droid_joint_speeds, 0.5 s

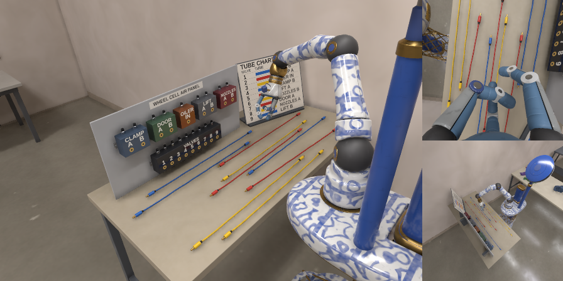R joints 53 36 34 84 5 77 -3, 497 -151 223, -2 45 -89, 93 -31 -18, 32, tips 0 29 102, 19 10 147, -18 11 147. Torso joints 578. Base. Camera -201 795 814, 65 -57 -51, -69 -71 -9

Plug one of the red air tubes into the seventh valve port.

[-0.43, 0.48, -0.28, -0.32, 0.30, -0.11, 1.20, 0.78, 0.000, 0.000, 0.000, 0.000, 0.000, 0.000, 0.000, 0.000, 0.000, 0.000, 0.000, 0.000, 0.000]
